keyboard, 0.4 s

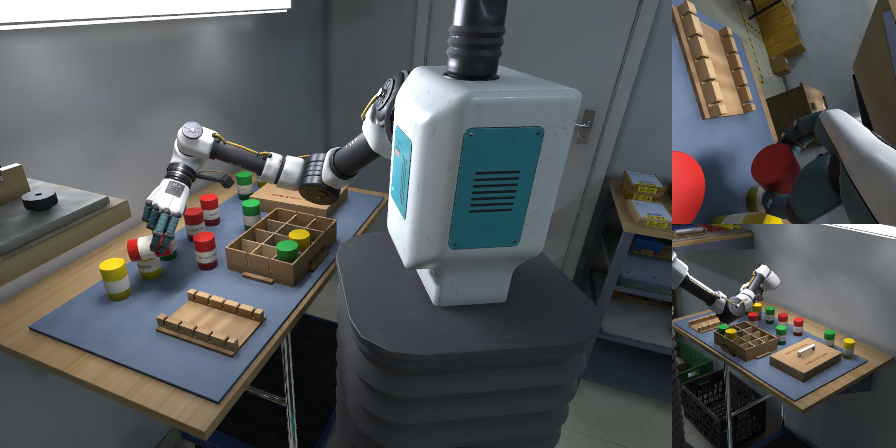R -379 486 834, -39 86 -32, 22 -24 -94, 44, tips 15 17 124, 24 76 125, 6 76 125, -10 42 56, -22 42 51. Base. Camera 603, 0 46 89, 100 -1 0

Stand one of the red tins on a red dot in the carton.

> d4 r21 w2 i1 e11 l10 x15
